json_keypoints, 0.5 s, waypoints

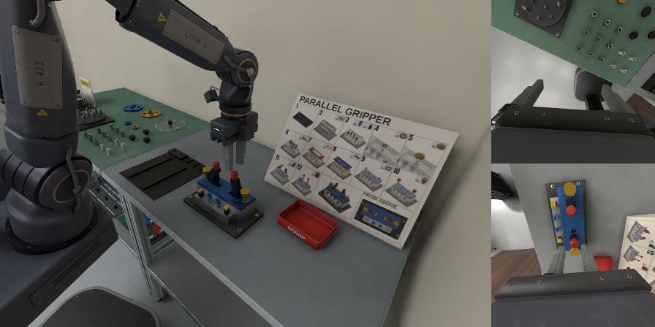R 312 -467 167, 0 1 -100, 94 -34 0, 30. L 435 296 230, 0 0 -100, 0 -100 0, 110. Base. Camera -172 -666 494, 80 28 -53, 35 -94 4
{"right": {"points": [312.2, -468.2, 287.3, 289.1, -458.9, 167.3, 335.8, -476.0, 167.3]}, "left": {"points": [434.9, 296.0, 350.1, 434.6, 231.1, 230.1, 434.6, 361.1, 230.2]}, "base": [0.0, 0.0, 0.000]}

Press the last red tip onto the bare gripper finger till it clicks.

{"right": {"points": [265.6, -420.2, 354.6, 228.2, -405.7, 234.7, 303.1, -432.9, 234.5]}, "left": {"points": [433.9, 296.5, 350.3, 433.6, 231.5, 230.3, 433.6, 361.5, 230.3]}, "base": [0.2, 0.1, 0.000]}
